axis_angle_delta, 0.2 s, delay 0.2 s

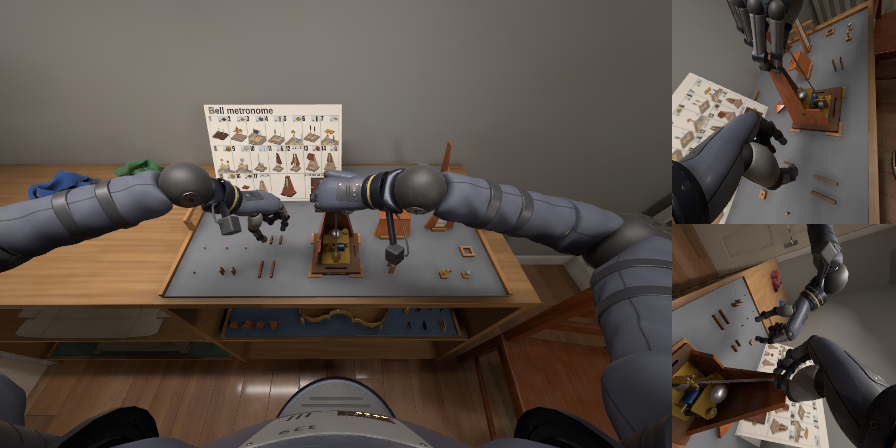R 491 18 1040, 61 20 -77, -5 98 21, 0, tips 16 40 124, 24 54 125, 6 53 125, -10 43 56, -22 42 51. L 472 152 967, 0 0 -100, -65 76 0, 22, tips 15 -21 125, 15 -73 126, 6 -44 74, -10 -40 66, -22 -39 60. Base. Head 0 50. Camera 127 0 1410, 64 0 -77, 0 -100 0

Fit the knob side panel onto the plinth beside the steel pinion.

right position: 0.0 0.0 -1.4; thumb: 0.5 3.9 -2.3; index: -0.5 -2.0 -1.0; middle: -0.3 -2.4 -1.7; ring: 0.0 0.0 0.0; little: 0.1 -0.1 0.1
left position: 0.0 0.0 0.0; gripper: 2.2; thumb: 0.0 -0.1 0.0; index: 0.0 0.0 0.0; middle: 0.0 0.0 0.0; ring: 0.0 0.0 -0.1; little: 0.0 0.0 0.0
head: 0.1 -0.1
